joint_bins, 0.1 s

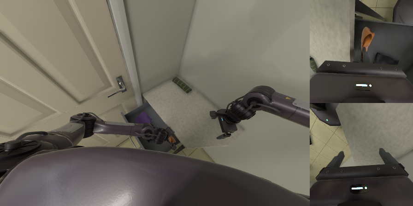R joints 94 71 -115 117 -71 -8 39, 379 -311 953, 0 0 -100, 100 9 0, 110. L joints 35 26 -93 98 -17 -50 -21, 344 -60 788, 34 -33 -88, -62 62 -47, 3. Torso joints 833. Base. Head 9 57. Camera 124 9 1531, 53 8 -84, 15 -99 0

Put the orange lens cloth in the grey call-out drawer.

128 128 128 128 128 128 128 255 128 127 128 126 129 129 127 0 128 128 128 128 128 128
